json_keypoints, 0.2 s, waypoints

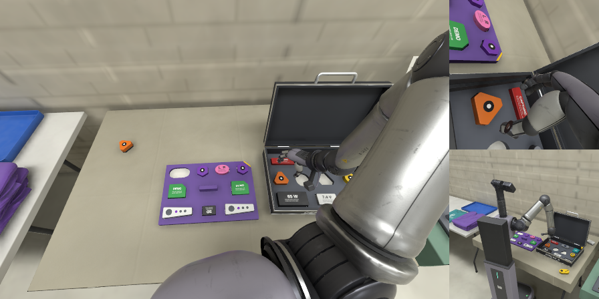R 335 -316 97, 0 0 -100, 94 33 0, 60, tips 12 3 104, 20 76 105, 5 76 105, -8 34 55. Base. Head -14 57. Camera 118 -22 662, 52 -13 -84, -25 -97 0
{"arm": {"points": [335.1, -316.4, 217.3, 297.5, -329.6, 97.3, 373.1, -303.0, 97.4], "thumb": [12.4, 3.1, 104.5], "index": [20.1, 75.8, 105.2], "middle": [5.4, 76.0, 105.0], "ring": [-8.4, 33.9, 55.1]}, "base": [0.0, 0.0, 0.000], "head": [-0.250, 0.999]}

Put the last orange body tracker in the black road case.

{"arm": {"points": [335.7, -315.6, 217.3, 297.8, -329.0, 97.2, 373.8, -302.3, 97.3], "thumb": [12.7, 3.1, 104.5], "index": [20.1, 76.0, 105.2], "middle": [6.0, 75.7, 104.9], "ring": [-8.4, 33.9, 55.2]}, "base": [17.1, 55.0, 0.103]}
